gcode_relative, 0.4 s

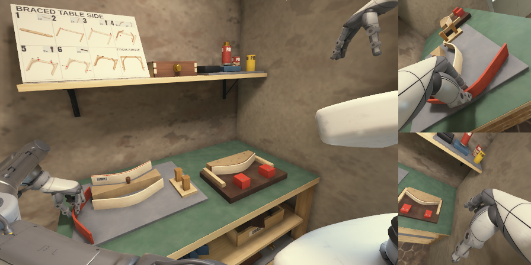R 469 -320 560, 0 0 -100, 100 0 0, 104, tips 9 -10 133, 25 112 135, 7 113 135, -11 113 131. L 584 620 52, 0 0 -100, -32 95 0, 0, tips 17 -40 135, 18 -59 136, 7 -47 80, -11 -43 72. Base. Camera -45 267 525, 93 -18 -32, -20 -98 -3

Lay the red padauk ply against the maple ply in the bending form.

T2 G91 G1 X-0.5 Y0.2 Z11.9
T2 M100 (thumb) 4.8 -36.3 -21.9
T2 M100 (index) 8.2 34.3 -24.2
T2 M100 (middle) 0.0 -0.2 -4.8
T2 M100 (ring) 0.0 -0.1 -4.5
